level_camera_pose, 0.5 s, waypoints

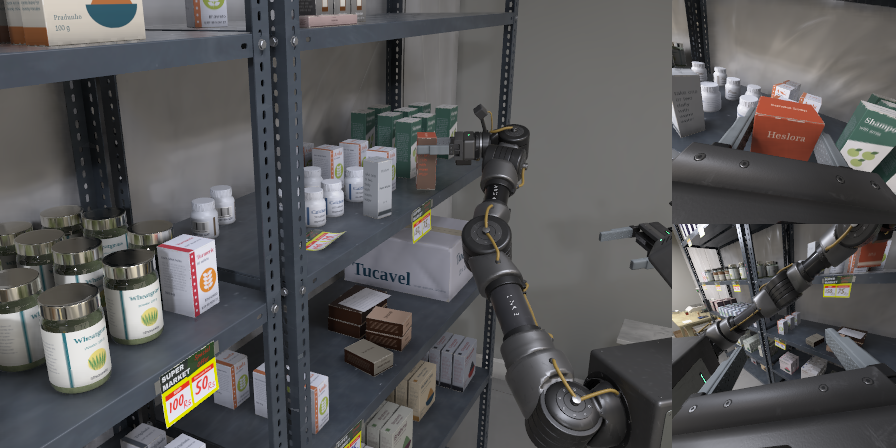R 599 512 1313, -98 7 -17, -18 -16 97, 110. L 203 332 1548, -98 4 18, 18 0 98, 71. Camera 838, 0 32 95, 100 1 0
R650628578402507483482484597110 L551583637402504518518500598071

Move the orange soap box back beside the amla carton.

L545584633405504532532500595061
